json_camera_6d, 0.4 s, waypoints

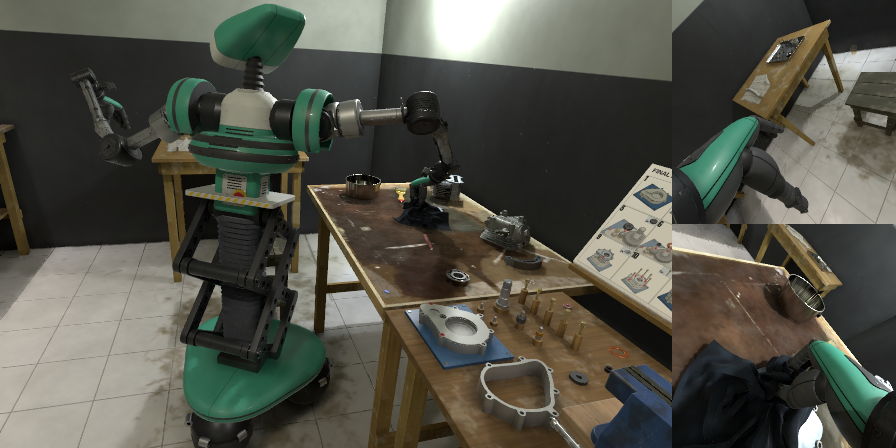R 307 -68 1595, -6 91 40, -62 -35 70, 1, tips 16 36 125, 22 52 126, 4 52 126, -13 47 121, -28 49 109. L -866 -376 1650, -6 92 39, -27 37 -89, 96, tips 15 12 123, 21 -106 124, 4 -106 125, -13 -107 122, -28 -104 102. Base. Camera 581, 6 -92 -39
{"right": {"position": [0.307, -0.068, 1.595], "rotation": [-0.779, 0.209, -0.591, -0.624, -0.348, 0.700], "gripper": 0.001, "thumb": [0.016, 0.036, 0.125], "index": [0.022, 0.052, 0.126], "middle": [0.004, 0.052, 0.126], "ring": [-0.013, 0.047, 0.121], "little": [-0.028, 0.049, 0.109]}, "left": {"position": [-0.866, -0.376, 1.650], "rotation": [0.962, 0.157, -0.224, -0.267, 0.365, -0.892], "gripper": 0.096, "thumb": [0.015, 0.012, 0.123], "index": [0.021, -0.106, 0.124], "middle": [0.004, -0.106, 0.125], "ring": [-0.013, -0.107, 0.122], "little": [-0.028, -0.104, 0.102]}, "base": [0.000, 0.000, 0.000]}

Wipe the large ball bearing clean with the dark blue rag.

{"right": {"position": [0.308, -0.049, 1.555], "rotation": [-0.779, 0.207, -0.592, -0.624, -0.350, 0.699], "gripper": 0.000, "thumb": [0.021, 0.079, 0.102], "index": [0.018, 0.026, 0.113], "middle": [0.005, 0.039, 0.119], "ring": [-0.013, 0.047, 0.121], "little": [-0.028, 0.049, 0.109]}, "left": {"position": [-0.866, -0.376, 1.650], "rotation": [0.962, 0.157, -0.224, -0.267, 0.366, -0.892], "gripper": 0.096, "thumb": [0.015, 0.012, 0.123], "index": [0.021, -0.106, 0.124], "middle": [0.004, -0.106, 0.125], "ring": [-0.013, -0.107, 0.122], "little": [-0.028, -0.104, 0.102]}, "base": [0.000, 0.000, 0.000]}
